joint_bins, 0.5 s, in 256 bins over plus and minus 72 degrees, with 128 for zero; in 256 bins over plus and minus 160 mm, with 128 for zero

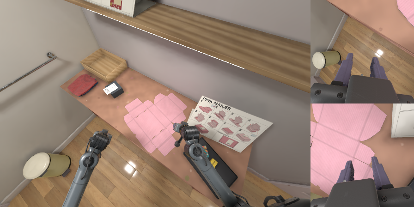R joints -18 10 -15 123 26 -77 26, 405 -229 145, 45 -4 -89, -50 -83 -22, 40. L joints 2 28 -24 112 -8 -83 8, 483 257 150, 45 22 -86, -40 -81 -42, 40. Torso joints 742. Base. Camera 223 -18 878, 47 -13 -87, -27 -96 0

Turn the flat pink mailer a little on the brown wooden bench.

128 128 128 128 128 128 128 108 128 128 128 128 128 128 128 108 128 183 209 98
